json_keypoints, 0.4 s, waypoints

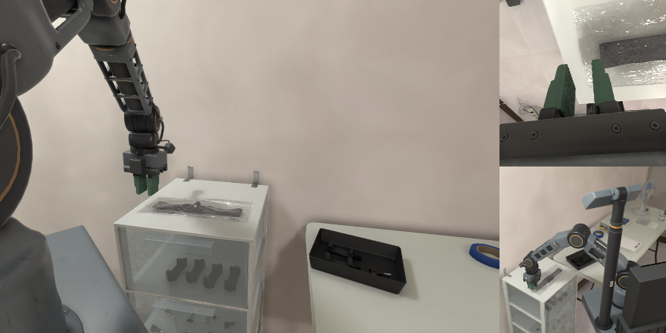R 367 433 172, -3 3 -100, 60 -80 -4, 22. Camera 124 -217 429, 67 69 -28, 72 -69 2
{"arm": {"points": [369.7, 429.2, 291.6, 353.8, 449.5, 172.5, 379.4, 415.8, 170.9]}}

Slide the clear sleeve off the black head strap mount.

{"arm": {"points": [368.3, 430.1, 255.2, 352.4, 450.3, 136.1, 378.0, 416.6, 134.4]}}
